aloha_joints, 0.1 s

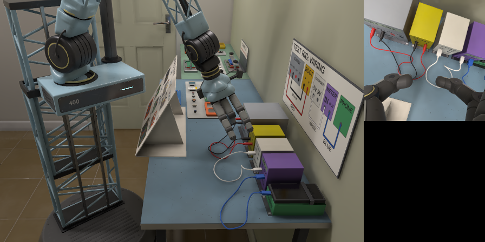R joints -29 22 5 129 37 11 21, 517 357 165, 19 31 -93, 92 -39 6, 44, tips 0 -35 158, 30 125 157, 0 32 160, -30 124 157. Torso joints 572. Base. Camera 1170 -339 683, -70 53 -49, 60 80 1
[-0.513, 0.389, 0.090, 2.256, 0.640, 0.198, 0.365, 0.29, 0.000, -0.035, 0.158, 0.030, 0.125, 0.157, 0.000, 0.032, 0.160, -0.030, 0.124, 0.157, 0.572, 0.000, 0.000, 0.000]

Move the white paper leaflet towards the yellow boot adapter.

[-0.633, 0.360, -0.014, 2.244, 0.487, 0.272, 0.478, 0.29, 0.000, -0.035, 0.158, 0.030, 0.124, 0.157, 0.000, 0.032, 0.160, -0.030, 0.125, 0.157, 0.573, 0.000, 0.000, 0.000]
